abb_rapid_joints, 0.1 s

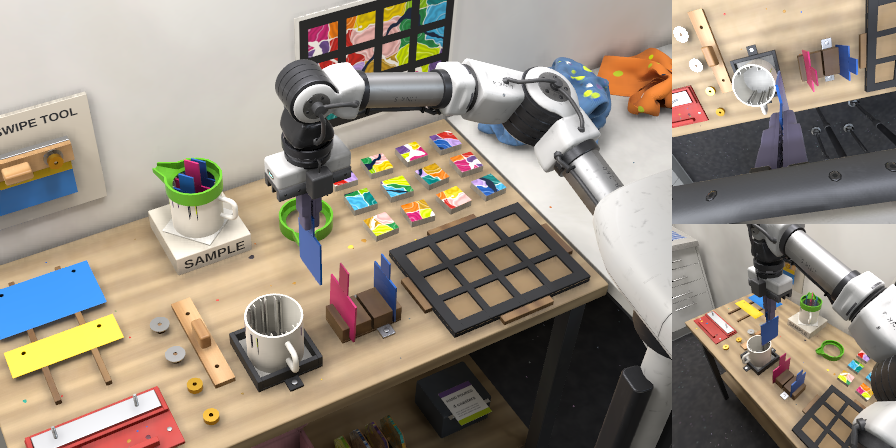R joints -6 110 -76 84 -71 105 -94, 577 412 1091, 0 -1 -100, 15 -99 1, 2. Torso joints 599. Camera -417 731 2061, 69 -25 -68, -34 -94 1
MoveAbsJ [-5.6,110.2,-76.4,83.9,-70.7,105.2,-93.9], vmax, fine, tool0;
g_MoveTo 1.8;
Set_torso [598.7];

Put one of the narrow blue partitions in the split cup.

MoveAbsJ [-13.8,109.7,-79.8,76.4,-73.0,104.0,-94.3], vmax, fine, tool0;
g_MoveTo 2.8;
